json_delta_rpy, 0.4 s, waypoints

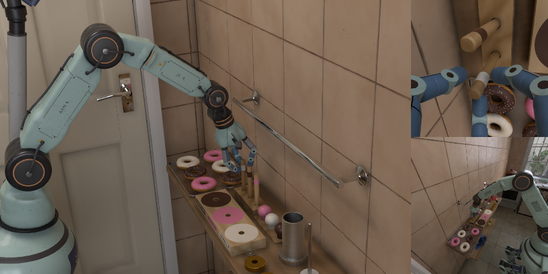R 569 84 118, 32 5 -95, -86 44 -27, 30, tips 0 -24 147, 20 11 146, -20 11 146. Base. Camera 233 -1442 903, 14 90 -40, 98 -18 -7

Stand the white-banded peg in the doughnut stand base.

{"arm": {"position": {"x": 0.0, "y": 0.0, "z": 0.2}, "grip": 0.11, "thumb": {"thumb_x": 0.0, "thumb_y": 10.1, "thumb_z": 0.1}, "index": {"index_x": -6.2, "index_y": -4.1, "index_z": 0.1}, "middle": {"middle_x": 6.1, "middle_y": -4.1, "middle_z": 0.1}}, "base": {"forward": 0.0, "left": -0.2, "turn_left": 0.0}}
